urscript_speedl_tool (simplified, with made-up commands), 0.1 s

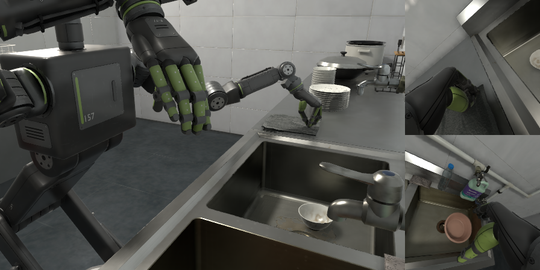R -37 140 460, 0 100 0, 61 0 -79, 96, tips 15 -12 123, 21 106 124, 4 106 125, -13 107 122, -28 104 102. L 409 405 1185, 2 100 0, -93 2 37, 0, tips 12 -44 120, 24 -50 126, 3 -55 126, -12 -56 122, -28 -57 109. Camera 1248, 0 35 94, 100 1 0

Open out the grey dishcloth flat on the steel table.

right: speedl(in_tool([0.000, 0.000, 0.000, 0.00, 0.00, 0.00]), a=5)
right: rq_move(0)
right: set_thumb([0.000, 0.000, 0.000])
right: set_index([0.000, 0.000, 0.000])
right: set_middle([0.000, 0.000, 0.000])
right: set_ring([0.000, 0.000, 0.000])
right: set_little([0.000, 0.000, 0.000])
left: speedl(in_tool([0.005, -0.036, 0.017, 0.04, -0.01, 0.04]), a=5)
left: rq_move(171)
left: set_thumb([0.003, 0.015, 0.000])
left: set_index([0.000, 0.000, 0.000])
left: set_middle([0.000, 0.000, 0.000])
left: set_ring([0.000, 0.000, 0.000])
left: set_little([0.006, -0.022, 0.000])
